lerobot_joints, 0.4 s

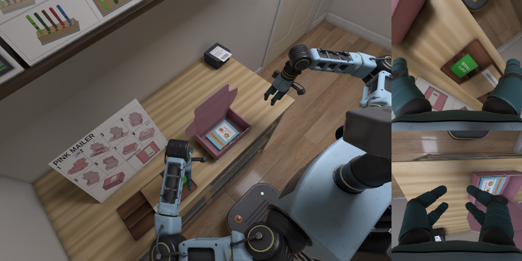R joints 43 76 -38 128 89 -91 -43, 390 -264 1001, 8 17 -98, -1 99 17, 34, tips 19 -25 130, 19 25 131, -19 26 131, -19 -25 131. L joints 51 51 -56 111 69 -99 6, 441 215 917, 0 -1 -100, -71 71 -1, 112, tips 18 89 117, 19 -89 117, -19 -88 118, -19 89 117. Torso joints 718. Base. Camera 177 306 1774, 38 -25 -89, -67 -74 -8
{"right_j1.pos": 43.2, "right_j2.pos": 76.0, "right_j3.pos": -37.6, "right_j4.pos": 127.7, "right_j5.pos": 89.1, "right_j6.pos": -90.9, "right_j7.pos": -43.5, "right_grip.pos": 31, "right_thumb_x.pos": 18.9, "right_thumb_y.pos": -25.0, "right_thumb_z.pos": 130.5, "right_index_x.pos": 18.6, "right_index_y.pos": 25.5, "right_index_z.pos": 131.1, "right_middle_x.pos": -18.6, "right_middle_y.pos": 25.6, "right_middle_z.pos": 131.0, "right_ring_x.pos": -18.6, "right_ring_y.pos": -25.4, "right_ring_z.pos": 130.9, "left_j1.pos": 50.9, "left_j2.pos": 51.2, "left_j3.pos": -56.2, "left_j4.pos": 111.0, "left_j5.pos": 68.7, "left_j6.pos": -98.9, "left_j7.pos": 5.9, "left_grip.pos": 100, "left_thumb_x.pos": 18.3, "left_thumb_y.pos": 89.2, "left_thumb_z.pos": 117.3, "left_index_x.pos": 18.6, "left_index_y.pos": -89.1, "left_index_z.pos": 116.9, "left_middle_x.pos": -18.6, "left_middle_y.pos": -88.1, "left_middle_z.pos": 117.5, "left_ring_x.pos": -18.6, "left_ring_y.pos": 89.2, "left_ring_z.pos": 117.2, "t1.pos": 717.8, "forward.pos": 0.0, "left.pos": 0.0, "turn_left.pos": 0.0}

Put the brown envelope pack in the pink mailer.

{"right_j1.pos": 43.3, "right_j2.pos": 75.9, "right_j3.pos": -37.6, "right_j4.pos": 127.6, "right_j5.pos": 89.0, "right_j6.pos": -91.1, "right_j7.pos": -43.4, "right_grip.pos": 31, "right_thumb_x.pos": 19.0, "right_thumb_y.pos": -25.1, "right_thumb_z.pos": 130.5, "right_index_x.pos": 18.6, "right_index_y.pos": 26.0, "right_index_z.pos": 130.6, "right_middle_x.pos": -18.6, "right_middle_y.pos": 25.7, "right_middle_z.pos": 130.6, "right_ring_x.pos": -18.6, "right_ring_y.pos": -24.7, "right_ring_z.pos": 131.2, "left_j1.pos": 42.2, "left_j2.pos": 68.0, "left_j3.pos": -48.2, "left_j4.pos": 108.2, "left_j5.pos": 73.4, "left_j6.pos": -91.5, "left_j7.pos": 24.8, "left_grip.pos": 100, "left_thumb_x.pos": 18.3, "left_thumb_y.pos": 89.1, "left_thumb_z.pos": 117.3, "left_index_x.pos": 18.6, "left_index_y.pos": -89.3, "left_index_z.pos": 116.8, "left_middle_x.pos": -18.6, "left_middle_y.pos": -88.7, "left_middle_z.pos": 117.0, "left_ring_x.pos": -18.6, "left_ring_y.pos": 89.2, "left_ring_z.pos": 117.3, "t1.pos": 717.8, "forward.pos": 0.0, "left.pos": -0.1, "turn_left.pos": 0.0}
